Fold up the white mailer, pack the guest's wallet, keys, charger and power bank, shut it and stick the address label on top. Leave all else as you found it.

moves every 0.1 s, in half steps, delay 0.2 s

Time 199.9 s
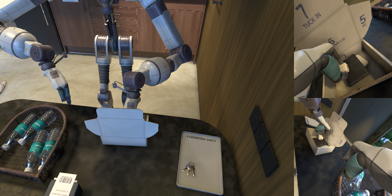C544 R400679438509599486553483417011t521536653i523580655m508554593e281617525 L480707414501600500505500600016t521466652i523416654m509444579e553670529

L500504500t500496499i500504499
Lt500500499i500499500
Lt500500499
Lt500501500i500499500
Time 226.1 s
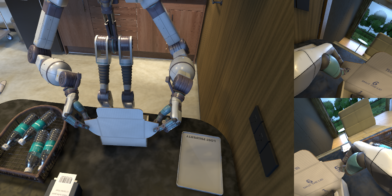C544 R432684401570556456446501416000t522549653i526568655m509555579e332675532 L513684396426556462454500589000t521454653i525435654m509445580e552676554

R506498519498538500500e586546536 L498496519498462500500
R509502521498530500500e573536535 L493498522498470500500
R512502524498522498500e559528536 L489500525498478500500
R519502529495516497500e548522538 L484500530495484503500
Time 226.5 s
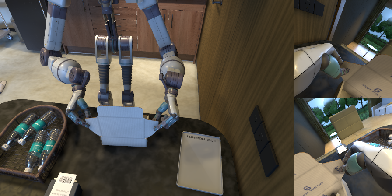C544 R433684405558555440427501431000t521549653i526568655m509555579e348685541 L513684400438555445433499575000t521454653i525435654m509445580e530687562

R524504534490514494500 L479504533494486508500
R531506536490512492500 L473506535492486508500e448510551
R537508535488514492500 L467508536490486509500e455506555
R542510530488518492500e554516529 L462508533488484509500e436508553
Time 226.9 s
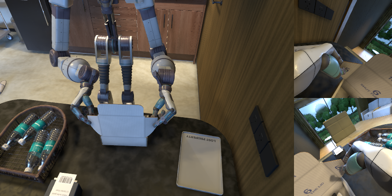C544 R436684410553551432421500439000t521551653i525569655m509555579e358689550 L511684406442551437426499567000t520451652i525434655m509445580e516690570

R547512524488520492500e546510512 L459508528488480511500e412508547
R545512517488520492500e551508509 L453510521488480509500e408506537
R542514513488516492500e559510515 L454512515488484509500e415502532
R533524519488510492500e541508526 L468522520488490509500e449498536
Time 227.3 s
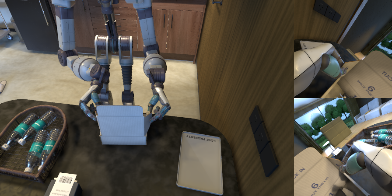C544 R443685416545542421413500450000t523550653i525569655m509555579e369691554 L505685412449542425418500557000t521452653i525434655m509445580e501691580

R524532523487504495500e515504529 L481530525488494509500e483494541
R514538526484500493500e496502530 L489538523486500509500
R509542523484498491500e485500526 L492540520486504509500
R504542516488494492500e478500521 L495542515488506509500
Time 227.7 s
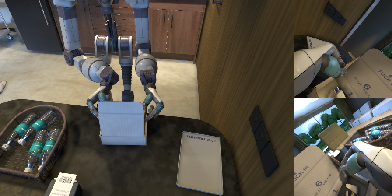C544 R447689420540532414409500458000t523548654i525569655m509555579e374693560 L501689417454532417413500549000t522454653i525433655m509445580e493690588

R500538510490492494500e474498514 L498538509490506509500
R501526506 L498528502495506505500
L495516497
R506510499502496500500
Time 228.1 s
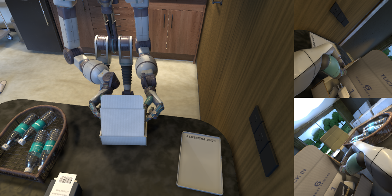C544 R446695423542521412410500457000t521548654i526569655m509555579e370692564 L502694420451521415414501550000t521454653i525433655m509445580e494689593

hold
hold
Rt503517494m500501500 L492508494
L488508494
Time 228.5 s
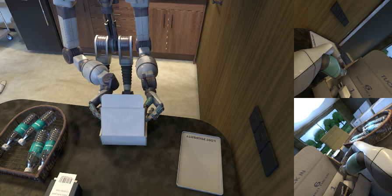C544 R446695423543520412410500457000t521548654i526569655m509555579e370692564 L502695420451520416414501551000t522454653i525433655m509445580e494689593

L487508495
L485508495t503484495i502516494m500499499
hold
hold
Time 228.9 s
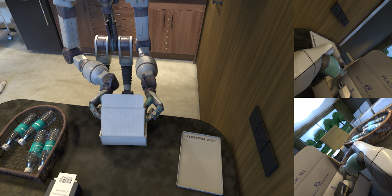C544 R446696423542520412410500457000t521548654i526569655m509556579e370692564 L501695420451520415414501550000t521454653i525433655m509445580e493689593

L488508494
hold
Lt503488497i502512496
Lt501496499i501504499
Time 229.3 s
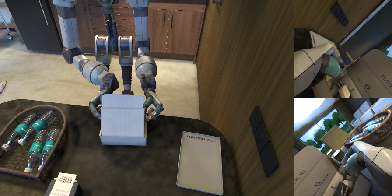C544 R446696423542520412410500457000t521548654i526569655m509556579e370692564 L501695420451520415414501550000t521454653i525433655m509444579e492689593

Lt500500499i500499500
Lt500500499
Lt500500499
Li500500499
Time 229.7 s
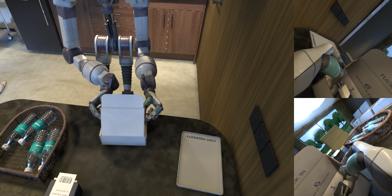C544 R446696423542520412410500457000t521548654i526569655m509556579e370692564 L500695420450521416414500551000t521456653i525430656m509444579e492689593

Lt500502500i500498499
Lt499505500i499494499m500502503
Li499494499m500501504
Rt504517494i501486495 Lt500502501m500501509
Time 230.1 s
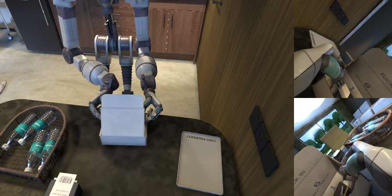C544 R446696423542520412410500457000t521548654i526569655m509556579e370692564 L500696420450521416414500552002t521458653i524428655m509444579e494689593

L500500502t500502501i499495500m500499506
R506506499 L511496522t501505500i499492500m500500504
L522490544t501508500i499489500m500500503
L528476551505506495500t501510500i499490500m500500503
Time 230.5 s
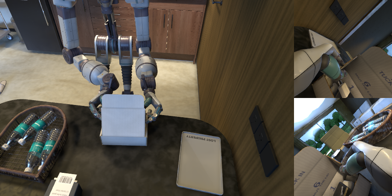C544 R446695423543520412410500457000t521548653i525569655m509556579e370692564 L500696420449521417415500552009t521462654i523420654m509445587e495689594

L528462543512512489500t500511500i499492500
L524452525519516483500t500511500i499493500m500500503
R504506501 L519448510522520479500i499495500
L515444503523522476500e668458470
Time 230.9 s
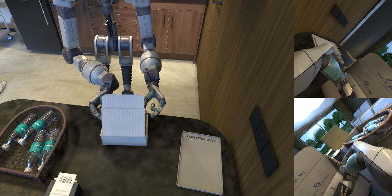C544 R446695423543520412410500456000t521548653i525569655m509556579e370692564 L505690430446529421417501556027t522474653i522408654m509445590e513684602

L515444501524522478500m500500501e667450458
L513444501522522479500e658442448
L512446499524522478500e650434437
L510446498523522476500e639426427
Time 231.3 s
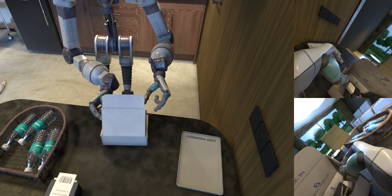C544 R446695423543520412410500456000t521548653i525569655m509556579e370692564 L508679432442550436427503568035t521480653i521404654m509445592e546674595

L507444496521522477500e629420419
L503448493521522477500e615418412
L496446491521522477500e601418403
L486444485519522475500e584420393
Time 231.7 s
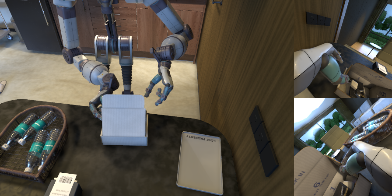C544 R446696423543520412410500456000t522548653i525569655m509556579e370693564 L510668432443568454439503579035t521480653i521404654m509445593e573659579

L479450480517524476500e567426388
L471452474515524476500e540446386
L465454473514522478500e514470388
L457460473510522479500e498482390
